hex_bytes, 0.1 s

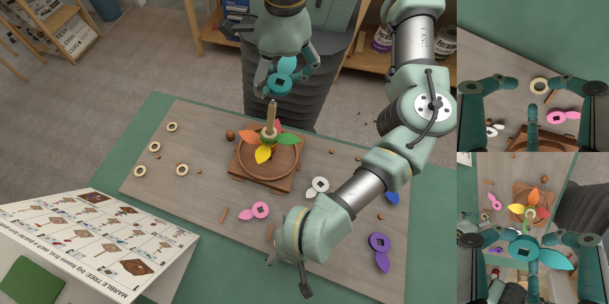R 62 345 340, -1 100 0, 60 0 80, 46, tips 0 -35 135, 21 12 131, -29 18 134. L 95 635 51, 0 100 0, -84 0 -55, 53, tips 0 34 136, 30 -17 135, -30 -17 135. Base. Camera 684, -9 88 46, 100 10 0

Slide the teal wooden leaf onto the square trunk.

80E7FD81D7ED7C7802C818008008008008008008008008007F77FC82A800800800A02800800800800800800800800800800800800
